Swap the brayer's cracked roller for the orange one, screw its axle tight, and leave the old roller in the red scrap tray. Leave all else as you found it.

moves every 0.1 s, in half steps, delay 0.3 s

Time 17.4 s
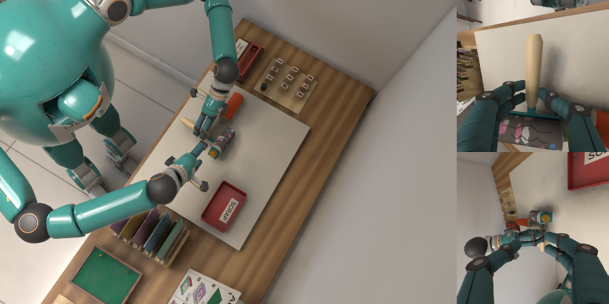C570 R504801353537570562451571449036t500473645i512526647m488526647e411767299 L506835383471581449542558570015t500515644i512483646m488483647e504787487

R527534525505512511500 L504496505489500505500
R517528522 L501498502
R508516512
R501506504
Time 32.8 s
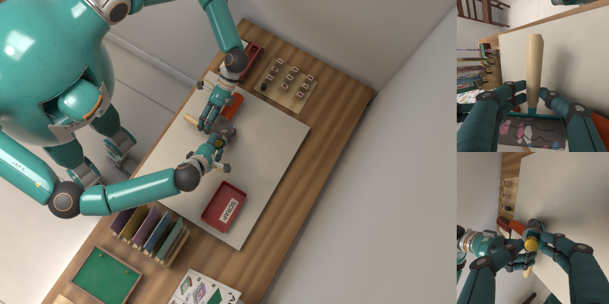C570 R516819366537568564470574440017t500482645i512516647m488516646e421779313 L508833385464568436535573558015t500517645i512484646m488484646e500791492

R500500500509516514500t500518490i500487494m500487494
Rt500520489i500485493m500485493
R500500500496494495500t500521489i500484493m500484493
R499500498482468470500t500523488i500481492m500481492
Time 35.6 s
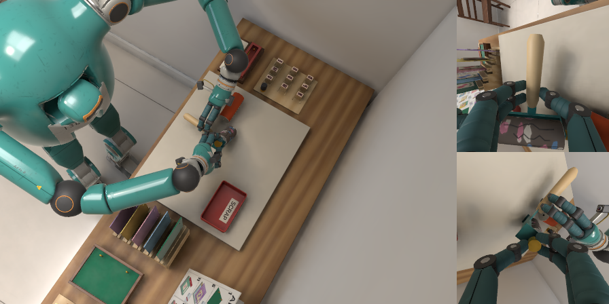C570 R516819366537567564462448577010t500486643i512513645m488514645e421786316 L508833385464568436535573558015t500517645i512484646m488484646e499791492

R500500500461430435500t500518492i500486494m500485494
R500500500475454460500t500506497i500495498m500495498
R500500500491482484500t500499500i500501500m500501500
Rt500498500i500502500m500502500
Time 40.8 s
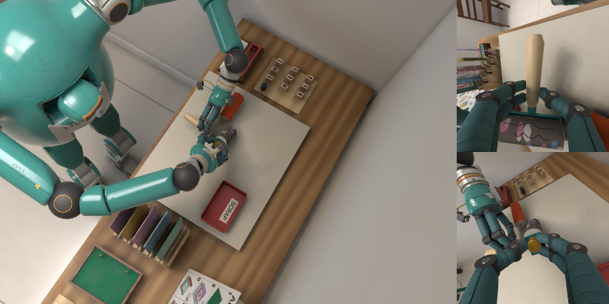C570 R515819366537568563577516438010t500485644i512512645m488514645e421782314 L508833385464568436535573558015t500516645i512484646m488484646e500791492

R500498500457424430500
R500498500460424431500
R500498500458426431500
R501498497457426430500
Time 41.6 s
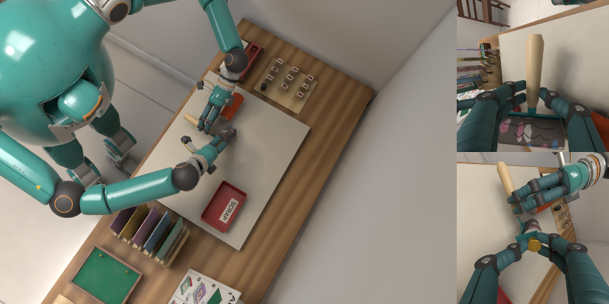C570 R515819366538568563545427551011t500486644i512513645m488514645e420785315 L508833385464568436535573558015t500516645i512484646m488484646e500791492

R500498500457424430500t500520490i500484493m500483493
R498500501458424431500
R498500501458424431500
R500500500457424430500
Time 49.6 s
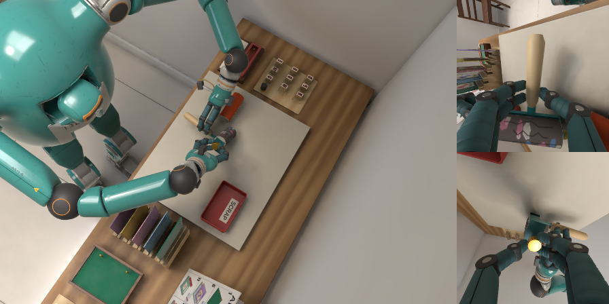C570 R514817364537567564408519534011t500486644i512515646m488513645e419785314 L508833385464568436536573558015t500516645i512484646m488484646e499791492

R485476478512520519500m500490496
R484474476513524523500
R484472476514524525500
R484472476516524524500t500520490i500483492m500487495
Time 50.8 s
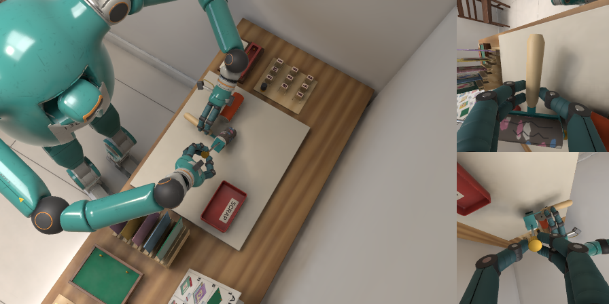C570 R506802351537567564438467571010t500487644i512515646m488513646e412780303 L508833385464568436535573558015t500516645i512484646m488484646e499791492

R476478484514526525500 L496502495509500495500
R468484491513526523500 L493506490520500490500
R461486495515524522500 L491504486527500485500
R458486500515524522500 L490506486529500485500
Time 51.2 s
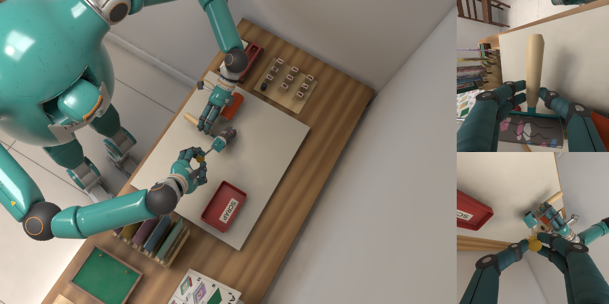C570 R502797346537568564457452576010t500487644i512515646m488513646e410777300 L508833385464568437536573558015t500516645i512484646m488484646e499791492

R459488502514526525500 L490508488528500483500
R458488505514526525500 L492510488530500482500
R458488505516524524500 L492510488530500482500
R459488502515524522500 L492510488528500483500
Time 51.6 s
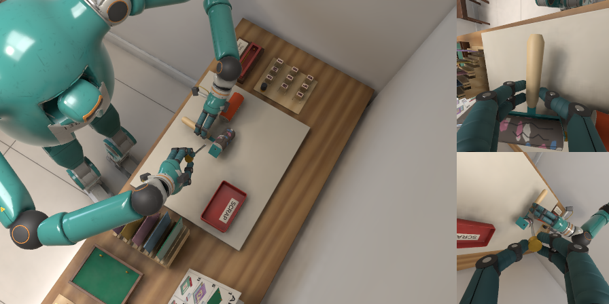C570 R493794346538568563485437576010t500487644i512515646m488513646e401776293 L506835383474585454544553573015t500516645i512484646m488484646e507786483

R458488500513526523500 L495512489528500483500
R457488503514526525500 L495512489529500485500
R457488503516524524500e464488480 L493514490529498485500
R459490502516524524500 L493514490528498483500
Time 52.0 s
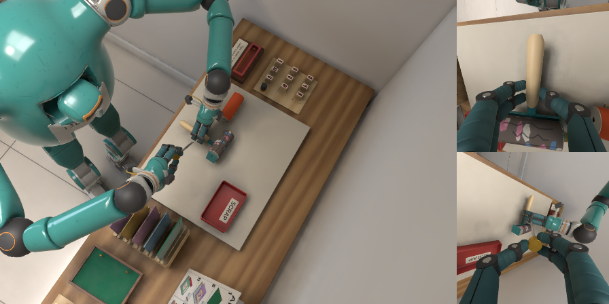C570 R485792346538567564507430571010t500487644i512515646m488513646e396776290 L505838381485595471549532581015t500516645i512484646m488484646e511785474

R459490502514526525500 L496512493524500484500
R459488502513524523500 L496510495519502488500t500479490i500518493m500519492
R465490502512520519500 L497506497511500495500t500492497i500506498m500506498
R473494502509516516500 Lt500501500i500499500m500499501
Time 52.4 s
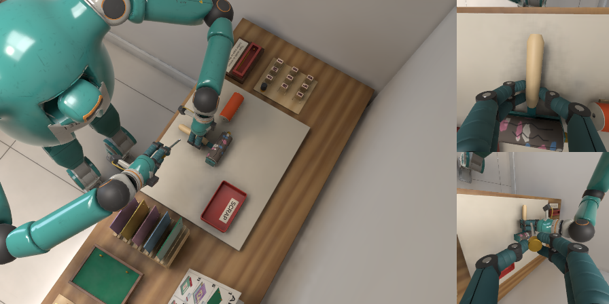C570 R474789347537568563537426557010t500487644i512515646m488513646e387774285 L504841379499600495551505586015t500516645i512484646m488484646e515788456

R485496500505508509500 Lt500501500i500498500m500497501
R496498499 Lt500502499i500497500m500496500
Lt500503500i500496500m500496500
Lt500507500i500493500m500494500
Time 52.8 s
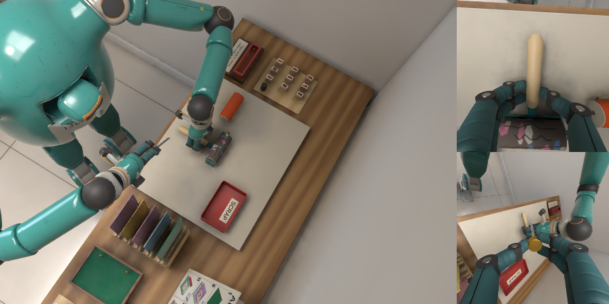C570 R469787347537568563551428547010t500487644i512515646m488513646e382772283 L504842379502600499551500586019t500519646i512482647m488483646e515788453

Rt500525487i500476488m500480491 Li500495500
hold
L500498500t500503500i500497500m500497500
L500482500t500503500i500497500m500497500
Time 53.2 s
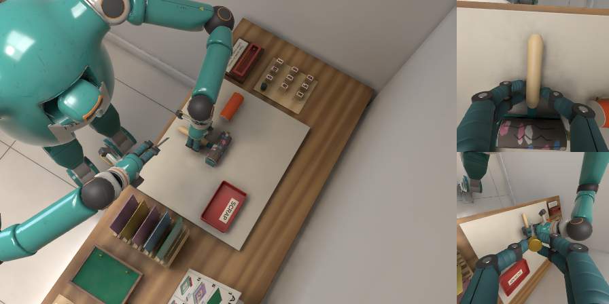C570 R468787347537568564551428547010t500487644i512515646m488513646e382772283 L504842379501600499551500586029t500523646i512477647m488477647e515788453

L502464499500498500500t500503500i500496500m500496500
L506458498499486504500t500505500i500495500m500495500
L509462495499476509500t500503500i500497500
L513472494497468511500t500504500i500496500m500496500
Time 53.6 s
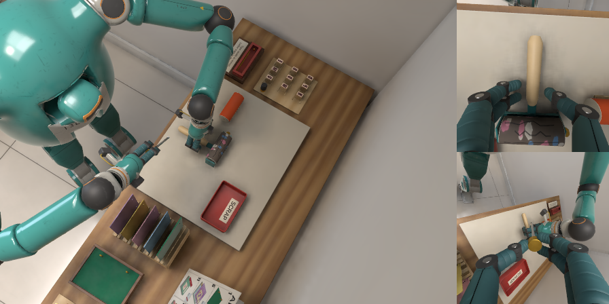C570 R468787347537568564551428547010t500487644i512515646m488513646e382772283 L504838379502600499551500586038t500528646i512473647m488473647e516786453

R500500500500502500500 L513480494498466513500t500503500i500497500m500497500
L513486494498464513500t500503500i500497500m500497500
L513486494498464513500t500503500i500497500m500497500
L513486494495466512500
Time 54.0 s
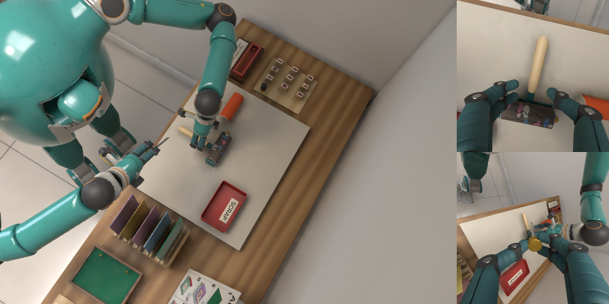C570 R468787347537568564551428547010t500487644i512515646m488513646e382772283 L506832378495600497534504594046t500532646i512469647m488469647e516785453

L513488494495466512500t500502500i500498500m500498500
L515490495498464513500
L513490494498464513500
L513492494497466511500
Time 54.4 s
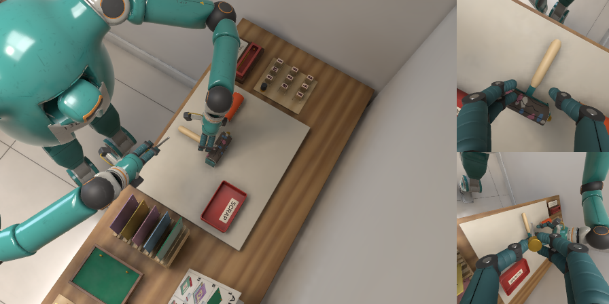C570 R468787347537568563552428547010t500487644i512515646m488513646e382772283 L509829376486599492504509600052t500535646i512466647m488466647e516784455

L513494494497466511500
L513494496498464513500
L513494494496464514500
L513494494495466512500
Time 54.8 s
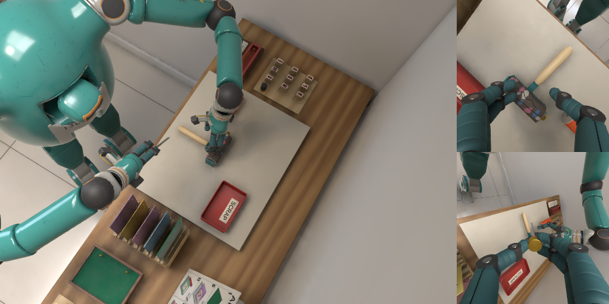C570 R468787347537568563552428547010t500487644i512515646m488513646e382772283 L511827375481597486480510597053t500536646i512466647m488465647e516785456

L513494494497466511500
L511494495498466513500
L513494496496464514500
L513496496495464512500
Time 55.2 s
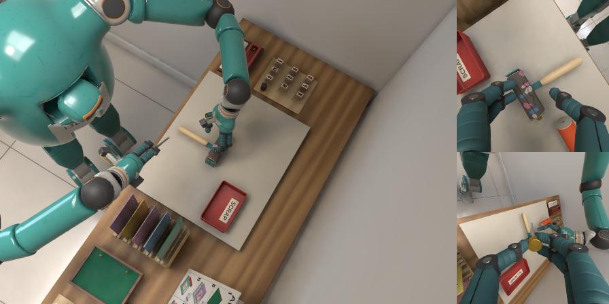C570 R468787347537568563552428547010t500487644i512515646m488513646e382772283 L514825373476594477451509587053t500536646i512466647m488465647e515786459

L511494495497466511500
L511494495498466513500
L513494494498466513500
L509496495497470509500
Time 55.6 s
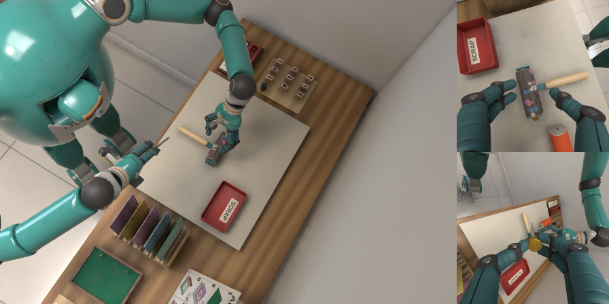C570 R468787347537568563552428547010t500487644i512515646m488513646e382772283 L517824372474591468429505571053t500536646i512466647m488465647e514787462

L508498498498478507500
L504498499499488504500
hold
hold
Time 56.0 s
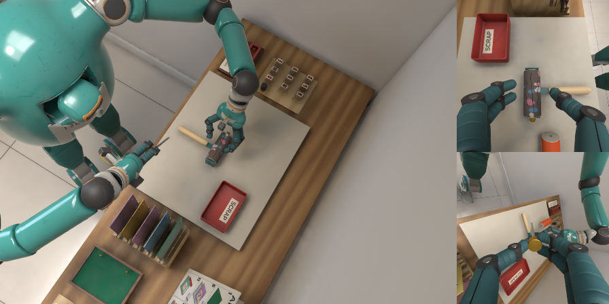C570 R468787347537568563552428547010t500487644i512515646m488513646e382772283 L519823371475589461416501555053t500536646i512466647m488465647e514788464

hold
L500520500
L499542503t500499500i500501500m500501500
L499552503
L501548502
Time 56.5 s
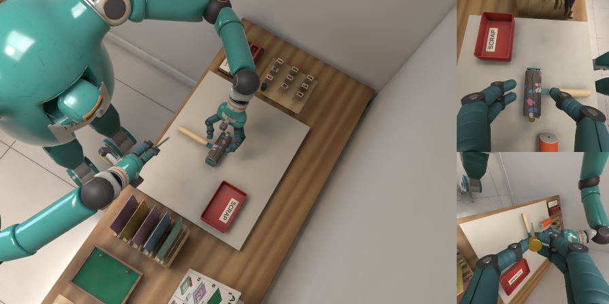C570 R468787347537568563552428547010t500487644i512515646m488513646e382772283 L519823371475588460414500552053t500536646i512466647m488465647e513788465

L500542500t500495499i500503499m500504499
L500534500t500498500i500502500m500502500
L500518500t500495499i500503499m500504499
Lt500501500i500500501m500500501
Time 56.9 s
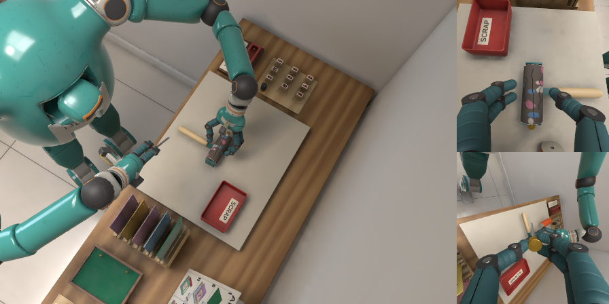C570 R468787347537568563552428547010t500487644i512515646m488513646e382772283 L519833371475588460414499552052t500535646i512466647m488466647e512792465

L500500500
Lt500497500i500503500m500503500
Li500505500m500505500
Li500505500m500506500
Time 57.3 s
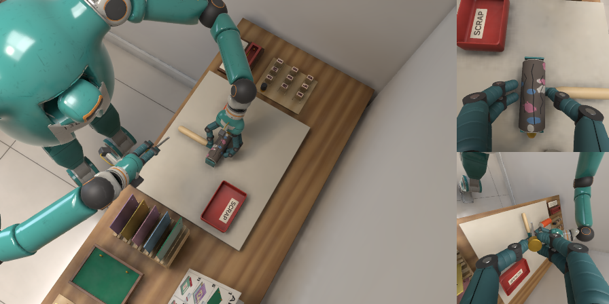C570 R468787347537568563552428547010t500487644i512515646m488513646e382772283 L519837371475588460415500552047t500532645i512468647m488468647e511794465

Lt500496500i500505500m500505500
Lt500496500i500505500m500505500
Lt500500501i500501500m500501500
Lt500489497i500508498m500509497
Lt500478492i500516495m500518494
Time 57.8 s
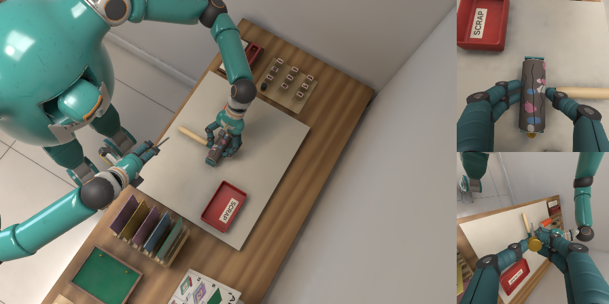C570 R468787347537568563552428547010t500487644i512515646m488513646e382772283 L519837371475588460415499552037t500528645i512474647m488474647e511794465

Lt500474489i500519493m500521492
Lt500477491i500517495m500519494
Li500518495m500520494
Lt500478492i500517495
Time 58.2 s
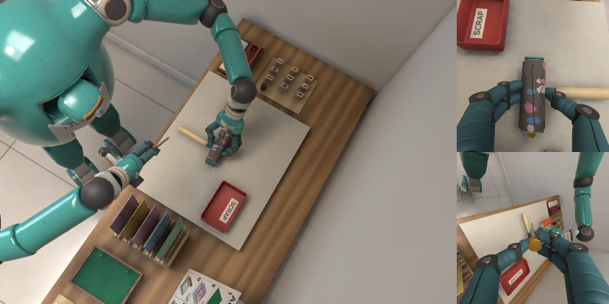C570 R468787347537568563552428547010t500487644i512515646m488513646e382772283 L519837371475588460415499552033t500526645i512476646m488475646e511794465

Lt500479492m500519494
L500498500t500480493i500516495
L500484500i500515495m500518494
L500470500t500481493
L500462500
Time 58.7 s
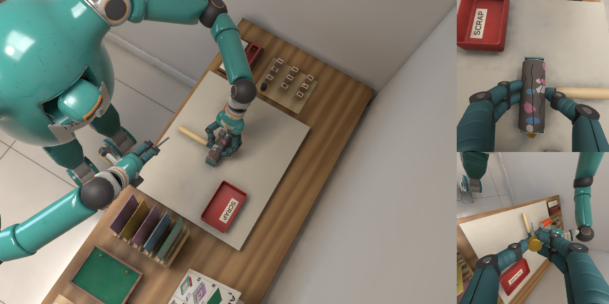C570 R468787347537568563552428547010t500487644i512515646m488513646e382772283 L519837371475588460415499552033t500525645i512476646m488475647e511794465

Rt500524487i500475487 L500458500
L499450498
L501448489
L504464459
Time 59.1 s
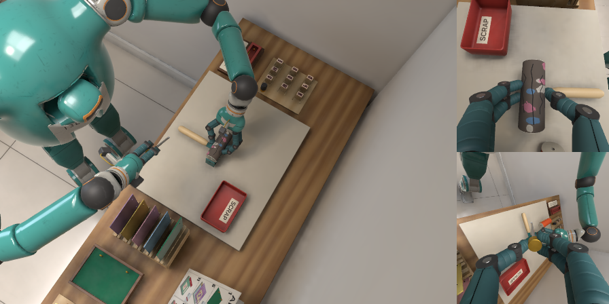C570 R468787347537568563552428547010t500486644i512514646m488513646e382772283 L519830371475588460414500552033t500525645i512476646m488475647e512791465

L506486425
L508502405
L508506399
L508508399
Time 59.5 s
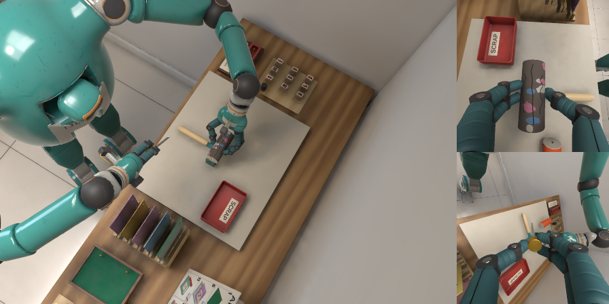C570 R468787347537568563552428547010t500486644i512514646m488513646e382772283 L519822365475588460414500552033t500525645i512476646m488475647e514788461

L507510400
L508510403
L508510412
L506508431
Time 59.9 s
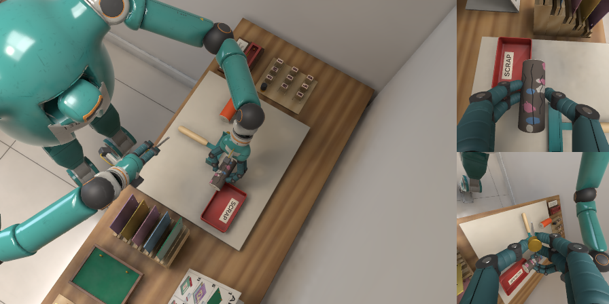C570 R468787347537568563552428547010t500486644i512514646m488513646e382772283 L521824340475588461415499552033t500525645i512476646m488475647e514789433

L503504455
L502502479
hold
hold
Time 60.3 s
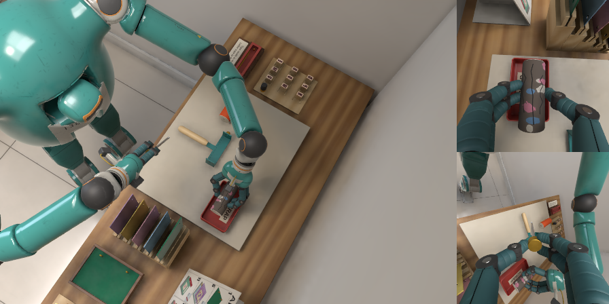C570 R468787347537568563552428547010t500486644i512514646m488513646e382772283 L523826326475589461415499552033t500525645i512476646m488475647e512787420

hold
L497514499507500496500
L496532499512500492500
L495538497511500495500
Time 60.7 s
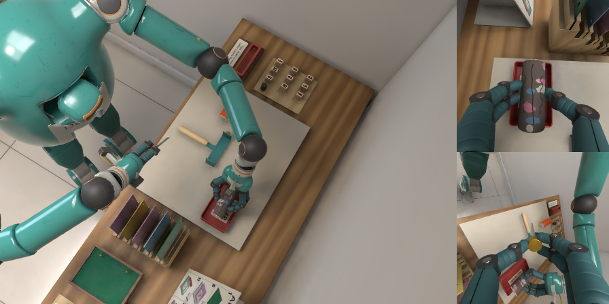C570 R468787347537568563552428547010t500486644i512514646m488513646e382772283 L523826324476588460415500552033t500525645i512476646m488475647e511787417

L497536499
L500528500
L501522502t500486496i500511497m500513496
L500512500t500495499i500504499m500505499
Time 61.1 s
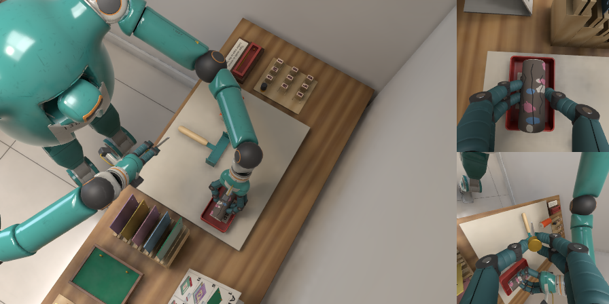C570 R468787347537568563552428547010t500486644i512514646m488513646e382772283 L522834324479592466414499552033t500525645i512476646m488475647e509788414

Lt500501500i500499500m500499500
Lt500502500i500498500m500498500
Li500497500m500498500
Lt500501500i500498500
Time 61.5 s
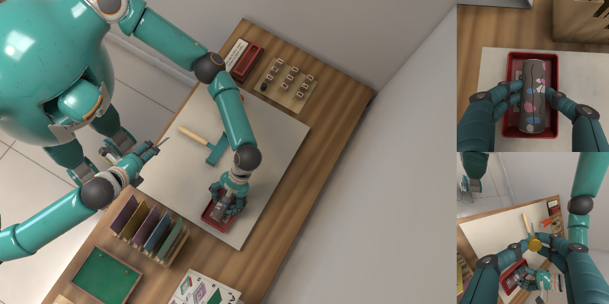C570 R468787347537568563552428547010t500486644i512514646m488513646e382772283 L522837324479592466415499552034t500527645i512476646m488475647e509789414

Lm500499500
Li500499500m500498500
Li500499500
Lt500501500
Li500499500
L500498500t500504500i500496500m500497500
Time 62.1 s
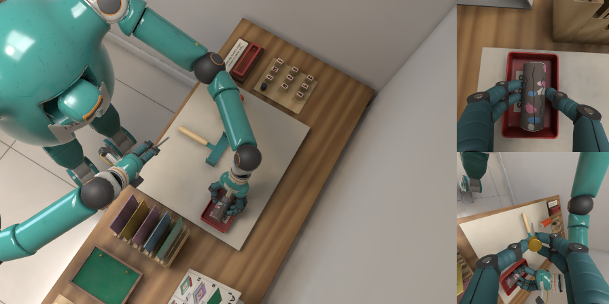C570 R468787347537568563552428547010t500486644i512514646m488513646e382772283 L522837324479592466415499552040t500529645i512472646m488471647e509789414

L500490500
L500480500t500504500i500496500m500496499
L500468500t500505500i500495500m500496499
L499456503m500497500e511474503
L500440508
L503438522499498498500i500499500
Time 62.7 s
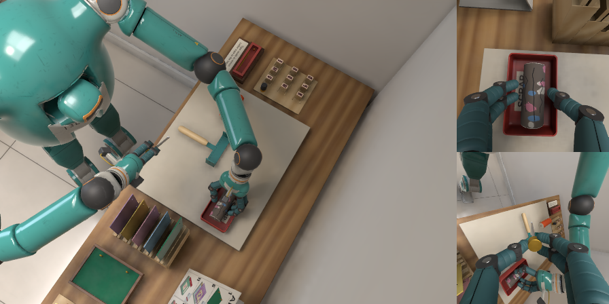C570 R468787347537568563552428547010t500486644i512514646m488513646e382772283 L522835324479592466414499552046t500532645i512469646m488469647e509788414

L505460555
L508486586499500498500
L511502601497500497500
L509506604497498497500
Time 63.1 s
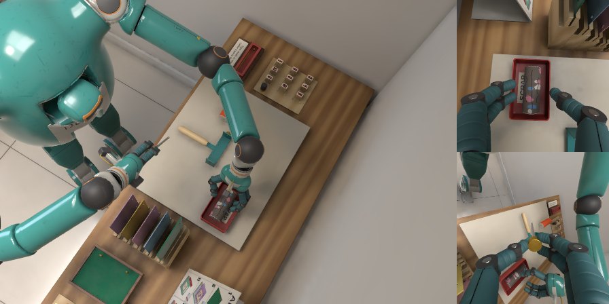C570 R468787347537568563552428547010t500486644i512514646m488513646e382772283 L523823326480592466414500551053t500536645i512465646m488466647e512783417

L509506604497498497500
L509506604
L509508604499500498500
L509508604499498496500
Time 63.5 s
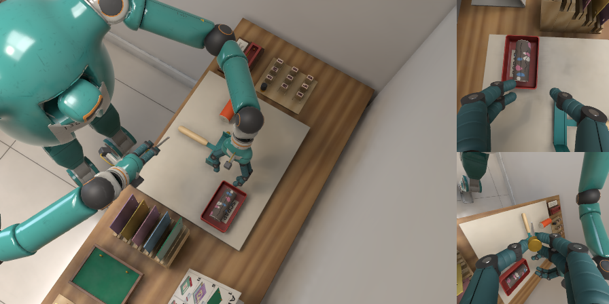C570 R469787347537568563552428547010t500486644i512514646m488513646e382772283 L525822350483592464414504550053t500536645i512465646m488466647e516786444

L509508604497498497500
L509508604
L509508602499500498500e471462603
L509506602499500496500
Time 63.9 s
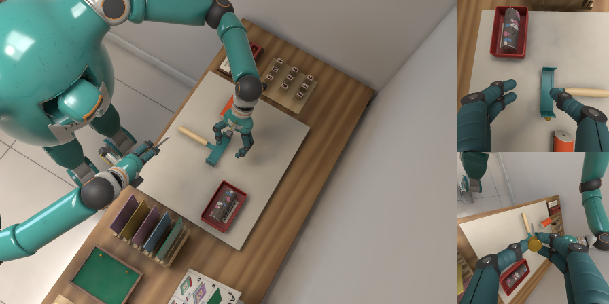C570 R468787347537568563552428547010t500486644i512514646m488513646e382772283 L526823369485591462413506549053t500536645i512465646m488466647e515785462

L509506596497500497500
L508506587497498499500
Rt500524488m500480490 L506506567499498498500
L503504545
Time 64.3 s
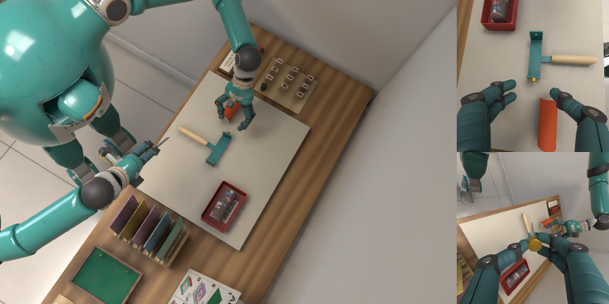C570 R468787347537568563552428547010t500486644i512514646m488513646e382772283 L528825395488591460413510548053t500536645i512465646m488466647e506776489

L503502522
hold
L501500502
hold
